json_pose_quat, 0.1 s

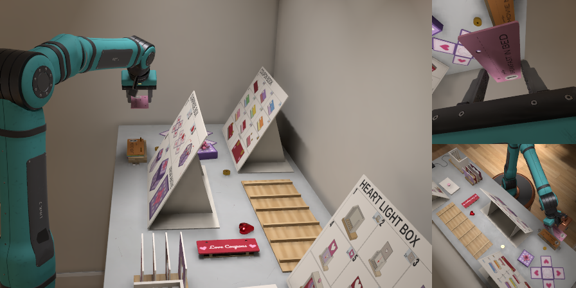R 476 562 208, 14 56 -82, -97 24 0, 57. Base. Camera 46 -1157 727, 36 86 -36, 93 -37 3
{"arm": {"position": [0.476, 0.562, 0.208], "rotation": [0.240, -0.587, 0.751, 0.184], "gripper": 0.057}, "base": [0.000, 0.000, 0.000]}

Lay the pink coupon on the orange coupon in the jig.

{"arm": {"position": [0.465, 0.583, 0.139], "rotation": [0.240, -0.587, 0.750, 0.186], "gripper": 0.045}}
